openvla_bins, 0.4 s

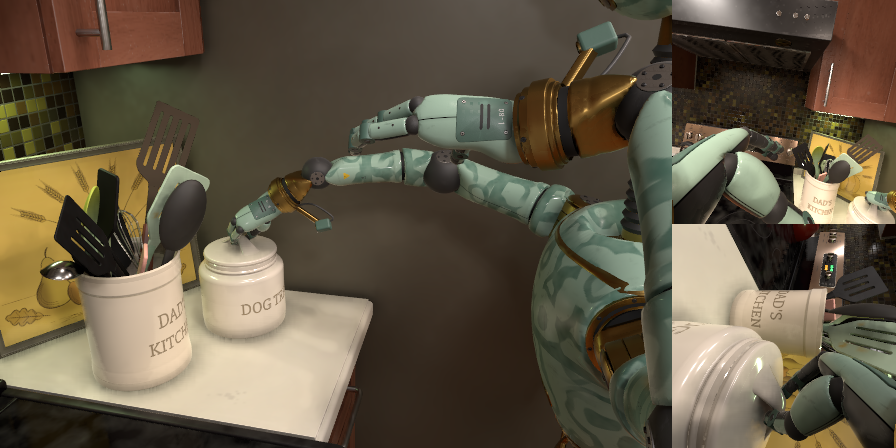R -178 29 1000, -43 49 75, -79 20 -58, 3, tips 12 27 104, 13 47 105, 6 37 54. L 67 -70 492, -30 18 94, 95 13 28, 81, tips 13 10 103, 18 -89 104, 3 -89 105. Camera 548, -1 -93 -36

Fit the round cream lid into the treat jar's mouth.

128 129 128 128 128 128 18 127 118 130 127 137 131 128 128 128 128 128 128 128 128 128 255 128 128 128 128 128 128 128 128 128
